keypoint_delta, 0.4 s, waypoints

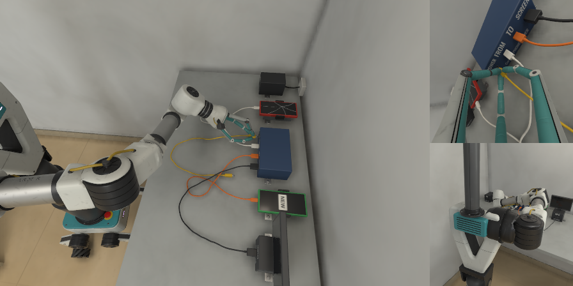R 116 731 496, 78 61 -10, -61 79 7, 5, tips 0 -6 198, 9 3 199, -9 4 199. Base. Camera 781, -3 84 53, 100 3 0

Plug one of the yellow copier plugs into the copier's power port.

R512499498497504501503497500t500502500i483497494m517496494 B500500500
